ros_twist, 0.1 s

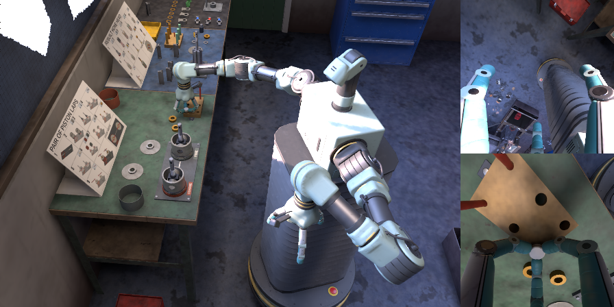R 462 -615 29, 0 0 -100, 7 100 0, 20, tips 0 -18 132, 15 8 132, -16 8 132. L 305 367 385, 0 0 -100, 72 -70 0, 142, tips 0 82 147, 71 -41 147, -71 -41 147. Base. Camera 660 926 1390, -18 -65 -73, -97 25 2

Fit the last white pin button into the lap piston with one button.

right_twist: {linear: {x: 0.000, y: 0.000, z: 0.000}, angular: {x: 0.00, y: 0.00, z: 0.00}}
right_gripper: {position: 0.005}
right_thumb: {thumb_x: 0.000, thumb_y: 0.000, thumb_z: 0.000}
right_index: {index_x: 0.000, index_y: 0.000, index_z: 0.000}
right_middle: {middle_x: 0.000, middle_y: 0.000, middle_z: 0.000}
left_twist: {linear: {x: 0.000, y: 0.000, z: 0.000}, angular: {x: 0.00, y: 0.00, z: 0.00}}
left_gripper: {position: 0.142}
left_thumb: {thumb_x: 0.000, thumb_y: 0.000, thumb_z: 0.000}
left_index: {index_x: 0.000, index_y: 0.000, index_z: 0.000}
left_middle: {middle_x: 0.000, middle_y: 0.000, middle_z: 0.000}
cmd_vel: {linear: {x: 0.000, y: 0.000}, angular: {z: 0.00}}
